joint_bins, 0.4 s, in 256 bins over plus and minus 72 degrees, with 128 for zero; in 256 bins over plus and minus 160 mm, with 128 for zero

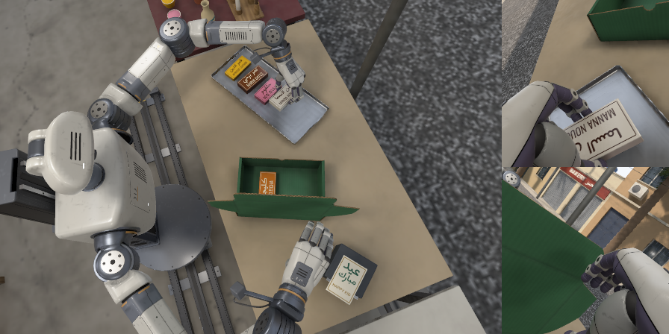R joints 78 64 -38 95 112 -65 -19, 562 -273 284, 36 43 -83, 52 65 56, 64, tips 15 7 124, 21 86 126, 4 87 125, -12 87 122, -27 89 109. L joints 98 44 -91 64 122 -72 -37, 653 246 80, -11 -8 -99, -54 84 0, 50, tips 15 -12 125, 24 -78 125, 6 -78 125, -10 -43 56, -22 -42 51. Torso joints 511. Base. Camera 452 -320 1029, 2 32 -95, 98 -20 -4

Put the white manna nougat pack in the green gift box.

129 128 128 128 128 127 128 171 128 128 128 128 128 128 128 128 128 128 128 128 128 128 128 140 124 122 139 127 134 151 94 128 128 128 128 128 128 128 128 128 128 128 128 128 128 128 126 128 128 128
